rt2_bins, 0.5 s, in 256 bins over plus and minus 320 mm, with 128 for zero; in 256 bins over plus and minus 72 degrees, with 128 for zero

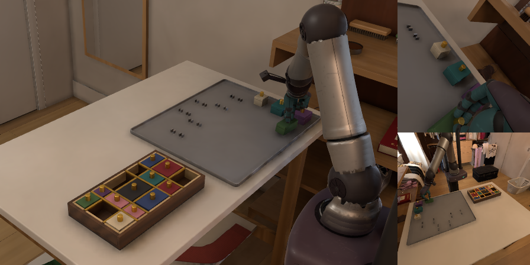R 362 -428 60, 0 0 -100, 24 -97 0, 6, tips 15 35 125, 24 57 125, 6 57 126, -9 40 62, -21 39 56. Base. Camera -55 990 880, 39 -75 -53, -87 -50 6

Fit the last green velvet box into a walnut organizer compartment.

0 143 161 149 128 128 128 255 128 128 128 128 128 128 128 128 128 128 128 128 128 128 128 128 128 128
